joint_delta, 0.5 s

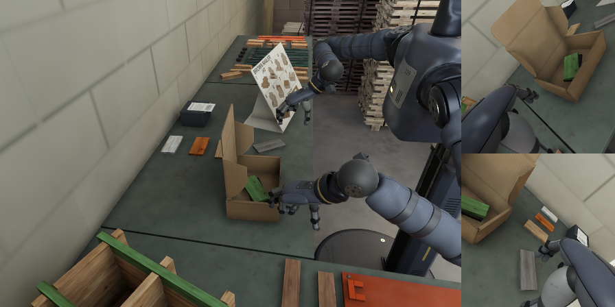R joints 69 46 -85 141 32 -93 85, 412 -114 958, 6 0 -100, 99 10 6, 79, tips 15 0 124, 24 94 125, 6 94 125, -10 40 66, -21 39 60. L joints -18 52 29 127 72 -73 -12, 408 362 962, 9 -5 -99, -88 47 -10, 96, tips 15 12 123, 24 -106 124, 7 -106 125, -10 -40 66, -21 -39 59. Torso joints 710. Base. Camera 454 913 1528, 16 -80 -58, -99 -17 -4

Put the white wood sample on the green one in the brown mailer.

R476691517500493637450501t500500500i500501500m500500500r500500500l500500500 L500500498497500501498500t500500500i500500500m500500500r500500500l500500499 B500500500
